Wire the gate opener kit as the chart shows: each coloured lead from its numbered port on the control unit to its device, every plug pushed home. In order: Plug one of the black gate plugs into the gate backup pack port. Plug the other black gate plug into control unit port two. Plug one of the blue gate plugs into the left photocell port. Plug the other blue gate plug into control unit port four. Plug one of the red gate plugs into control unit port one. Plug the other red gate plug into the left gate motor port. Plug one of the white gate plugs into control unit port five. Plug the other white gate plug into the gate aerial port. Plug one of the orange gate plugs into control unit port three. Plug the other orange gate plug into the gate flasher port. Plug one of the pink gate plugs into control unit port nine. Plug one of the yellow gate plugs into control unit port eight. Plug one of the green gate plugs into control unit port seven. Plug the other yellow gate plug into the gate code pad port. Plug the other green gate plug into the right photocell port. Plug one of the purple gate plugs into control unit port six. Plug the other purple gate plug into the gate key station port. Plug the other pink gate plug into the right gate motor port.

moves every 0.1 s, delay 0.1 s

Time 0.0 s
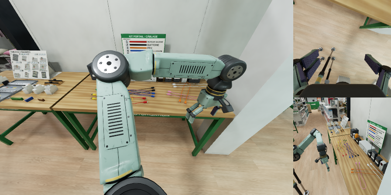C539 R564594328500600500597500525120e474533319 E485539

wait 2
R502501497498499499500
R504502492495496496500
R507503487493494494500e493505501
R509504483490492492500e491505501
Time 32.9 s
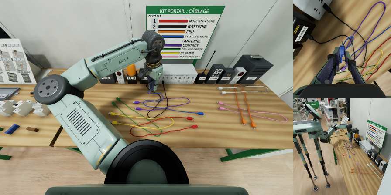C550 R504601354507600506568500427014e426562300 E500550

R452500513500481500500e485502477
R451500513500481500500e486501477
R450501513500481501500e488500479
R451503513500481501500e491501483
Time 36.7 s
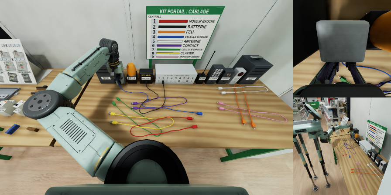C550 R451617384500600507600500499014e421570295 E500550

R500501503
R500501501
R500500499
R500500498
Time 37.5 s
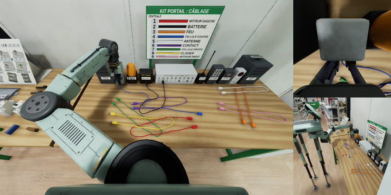C550 R451618383500600509600500499016e421570294 E500550

hold
hold
R500494500
R500484499
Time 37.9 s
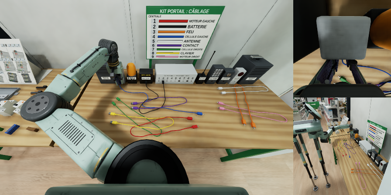C550 R451617383501600508600500499019e421570293 E500550

R504473496500502501500
R510464491500506501500e502481498
R521466487500511500519e502481497
R532479482500514500500e501489498
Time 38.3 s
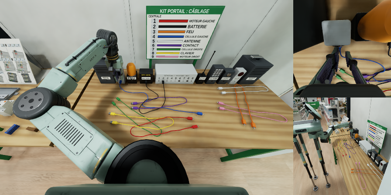C550 R456603379500600509600500490019e421563293 E500550

R541491480500516500500e501495500
R545497479500517499500e501500502
R546499479499517499500e503502506
R545500479499517500500e505501509
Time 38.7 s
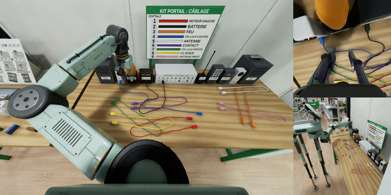C550 R474601370503600509594500467038e422562293 E500550

R546501479499517500500e506500510
R546501479499517499500e507499511
R545500479500517499500
R545500479500517499500
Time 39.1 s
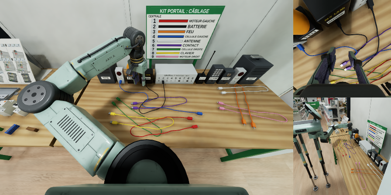C550 R494601361504600508583501444038e425561298 E500550

R546500479499517500500
R545500479499516500500e516497520
R546500479500516499500e518496520
R545500479500517499500e520496521
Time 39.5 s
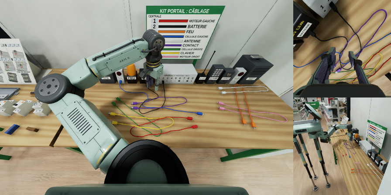C550 R516601351506600506564500423038e432560307 E500550

R545500479500517500500
R545500479499517500500
R546500479499517499500
R546500479500517499500e531498524
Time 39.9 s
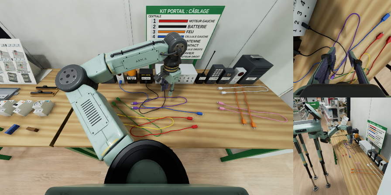C550 R536601341508600504542500409038e443559317 E500550

R545502479500516499500e533495522
R545505479500516499500e536498522
R544510480500517499500e536502521
R543516481500517500500e537504520
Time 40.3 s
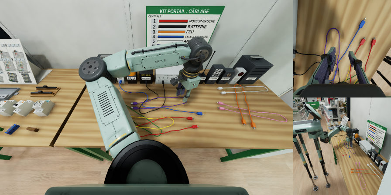C550 R552603333508600502522500402038e458558327 E500550

R540520482500517500500
R536522483500517499500
R531520485500516499500
R525516488500515499500
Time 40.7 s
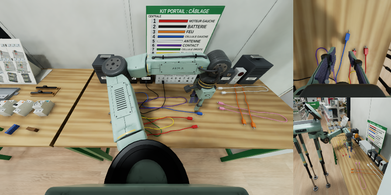C550 R568612326508600500497500400038e473563334 E500550

R518510492500513499500
R511506495500509500500
R506503498500505500500
R502501499
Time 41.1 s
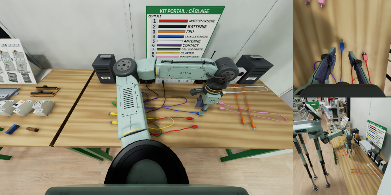C550 R574615323508600499483500402038e480565336 E500550

hold
hold
hold
hold
R500507500500501500485e499501500
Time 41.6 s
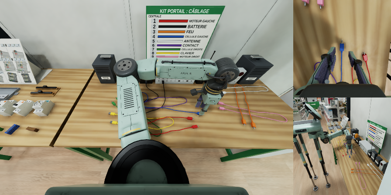C550 R574615323509600499482500402038e479565336 E500550

R500515501e499503500
R500518501
R500517500
R500512500
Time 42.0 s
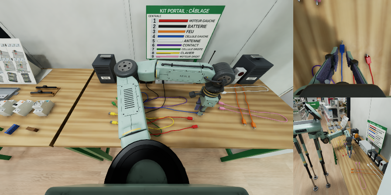C550 R574622323508600498482500402023e479567336 E500550

R500507500500500500477
R500503500
R500502500
hold
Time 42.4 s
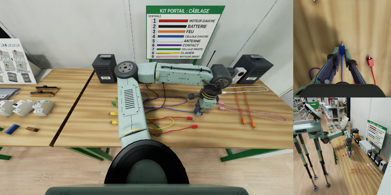C550 R574624324508600498482500402015e479569336 E500550

hold
hold
R500492500
R500483501500499500500
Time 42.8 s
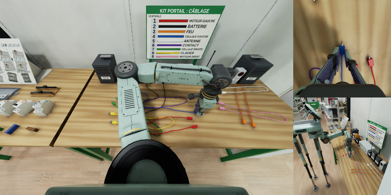C550 R573622324508600498482500402014e479568336 E500550

R497473505500493500500
R493468510500485500500e493479495
R489469516500478500500
R485473522500473500500
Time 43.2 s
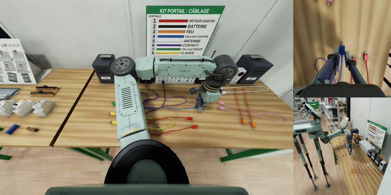C550 R570609329509600501507500400014e476561334 E500550

R482478526499470500500
R481482527500470500500e483485491
R480487529500471501500e484486491
R480491530500471501500e486487491
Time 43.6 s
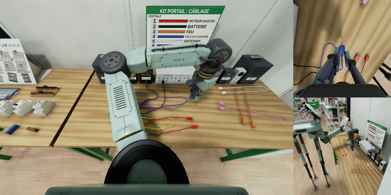C550 R562602341507600504549500413014e469555331 E500550

R479497531500470500500
R479502530501471500500
R479507531501470500500
R479511530500470500500e490498495
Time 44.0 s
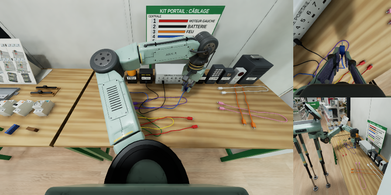C550 R553603354505600507582500443014e463553328 E500550

R480517529500470500500e492499496
R482519527501471501500
R485521528501472500500
R488521527500476500500
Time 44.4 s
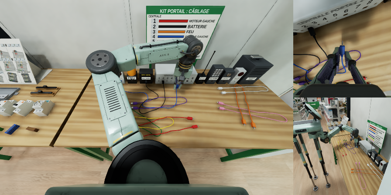C550 R546612367502600508598500482014e461554327 E500550

R491518524500481500500
R496514520501486500500
R499509513501493500500e505502503
R500505508e503499501
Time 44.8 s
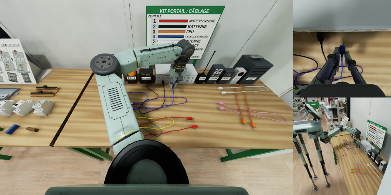C550 R544617374500600508600500499014e463557329 E500550

R500502504
hold
hold
hold
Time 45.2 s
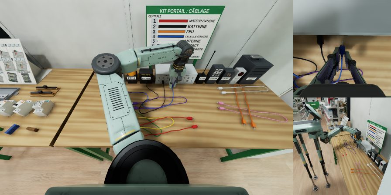C550 R544617375500600509600500499014e463557329 E500550

hold
R500499504
R500499507
R501500508
R501500507
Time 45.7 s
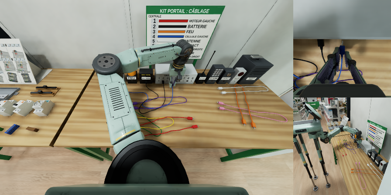C550 R544617377500600508600500499014e464557329 E500550

R500500507
R499500507
R500500507
R500500508
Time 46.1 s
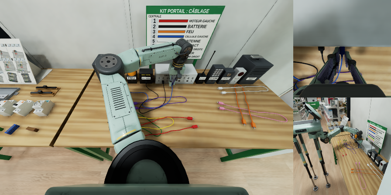C550 R544617380500600508600500499014e465558330 E500550

R500500509
R500500509
R500500509
R500500510
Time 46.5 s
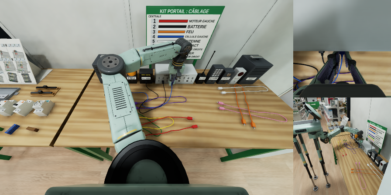C550 R544617382500600507600500499014e467559331 E500550

R500500507
R500501504
R500500503
R500500501
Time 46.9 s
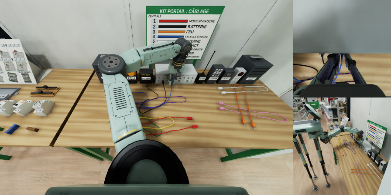C550 R544617382500600508600500499014e467559331 E500550

R500500499
R500500498
hold
hold
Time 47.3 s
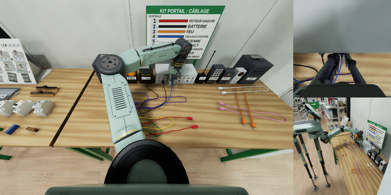C550 R544617382500600509600500499014e466559330 E500550

R500500499500500500510
R500500498500500500505
hold
hold
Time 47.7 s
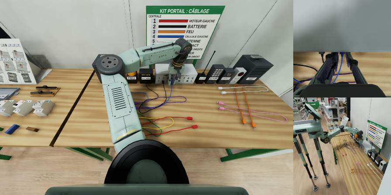C550 R544617382500600509600500499019e466559330 E500550

R500494500e502493499
R500484499
R501473494500503500500
R503464486500508500500
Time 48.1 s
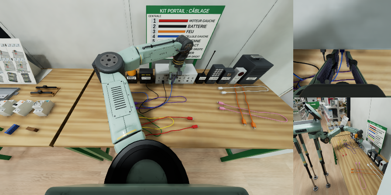C550 R544609380501600509600500496019e466555329 E500550

R505467475500513500519e495483493
R507479463499517500500e491487492
R508491455499520501500e489494493
R509497453500521501500e490499495
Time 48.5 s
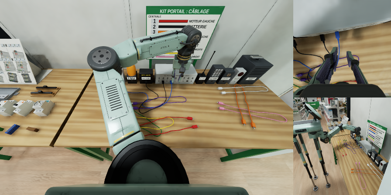C550 R547601363502600509595500470038e462550326 E500550

R510499452500522500500e492500496
R511501451499521500500e494502498
R510501452499521500500e497502499
R510501452499521500500e499504501
